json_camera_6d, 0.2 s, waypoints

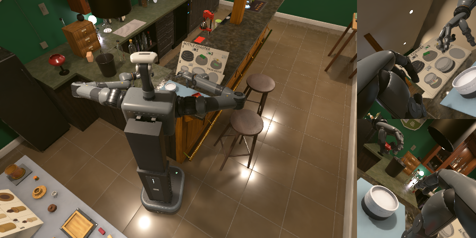R 32 -309 1534, -34 26 90, -69 -73 -5, 96, tips 17 -13 122, 29 107 123, 6 107 125, -13 40 67. L -226 -346 1557, 62 14 78, -64 67 39, 10, tips 18 -28 108, 26 -65 109, 6 -44 75, -13 -40 66. Base. Camera 1131, 0 -62 -78
{"right": {"position": [0.032, -0.309, 1.534], "rotation": [-0.644, 0.638, -0.423, -0.687, -0.725, -0.048], "gripper": 0.096, "thumb": [0.017, -0.013, 0.122], "index": [0.029, 0.107, 0.123], "middle": [0.006, 0.107, 0.125], "ring": [-0.013, 0.040, 0.067]}, "left": {"position": [-0.226, -0.346, 1.557], "rotation": [0.461, 0.733, -0.500, -0.639, 0.665, 0.386], "gripper": 0.010, "thumb": [0.018, -0.028, 0.108], "index": [0.026, -0.065, 0.109], "middle": [0.006, -0.044, 0.075], "ring": [-0.013, -0.040, 0.066]}, "base": [0.000, 0.000, 0.000]}

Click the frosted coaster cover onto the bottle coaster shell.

{"right": {"position": [0.084, -0.306, 1.526], "rotation": [-0.694, 0.603, -0.393, -0.550, -0.796, -0.252], "gripper": 0.096, "thumb": [0.016, -0.013, 0.122], "index": [0.029, 0.107, 0.123], "middle": [0.006, 0.107, 0.125], "ring": [-0.013, 0.040, 0.067]}, "left": {"position": [-0.225, -0.346, 1.557], "rotation": [0.461, 0.733, -0.500, -0.639, 0.665, 0.385], "gripper": 0.010, "thumb": [0.017, -0.027, 0.108], "index": [0.026, -0.064, 0.109], "middle": [0.006, -0.044, 0.074], "ring": [-0.013, -0.040, 0.066]}, "base": [0.000, 0.000, 0.000]}
